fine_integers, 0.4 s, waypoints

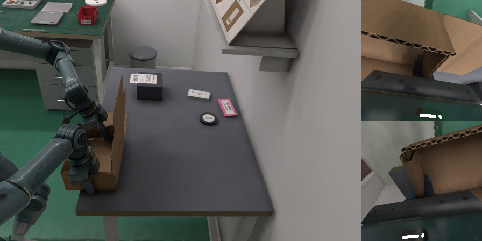R 454 -102 837, 14 0 -99, 2 100 0, 13. L 474 128 838, 42 -1 -91, 1 100 0, 3. Base. Camera 637 -713 1605, 9 77 -63, 100 -6 8
45407,-10197,83709,278,30021,-22,1281,47431,12792,83796,195,27107,-72,257,0,0,0

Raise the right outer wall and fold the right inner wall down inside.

47672,-10068,84189,250,27151,81,1264,47332,12936,82502,244,27187,-28,377,2,2,3
